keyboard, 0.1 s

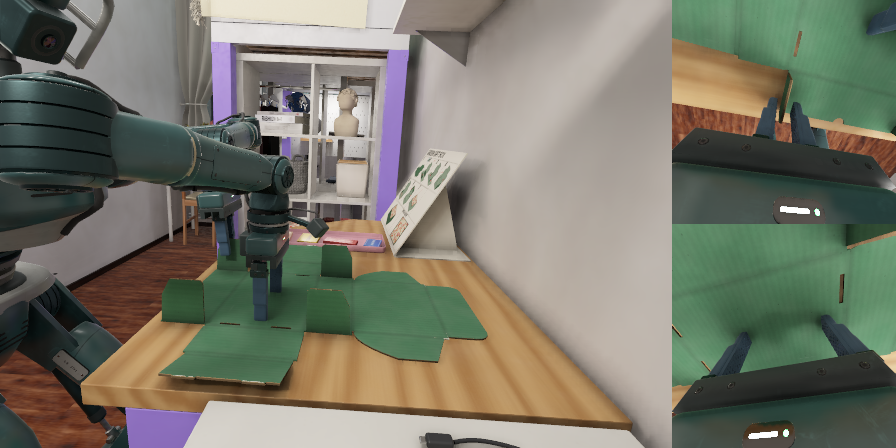R -101 270 582, 0 100 0, -5 0 -100, 99. L -214 232 735, 11 99 0, -6 1 -100, 20. Base. Camera 285, 1 23 97, 100 -5 0

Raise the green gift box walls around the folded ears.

L> x4
